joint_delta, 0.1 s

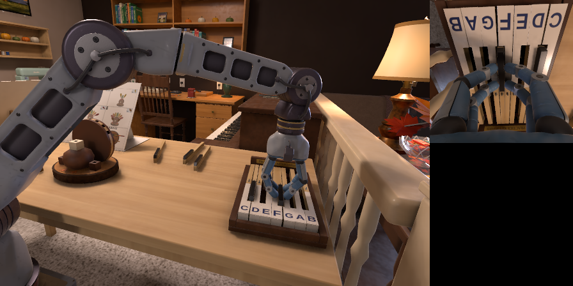R joints 62 36 66 1 78 -155, 621 -581 60, 1 1 -100, -5 100 1, 11, tips 18 -13 146, 18 13 146, -18 14 146, -18 -13 146. Torso joints 116. Camera 77 -564 344, 91 26 -31, 29 -96 3

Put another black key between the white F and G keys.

R500500500500500500505t500497500i500503500m500502500r500497500
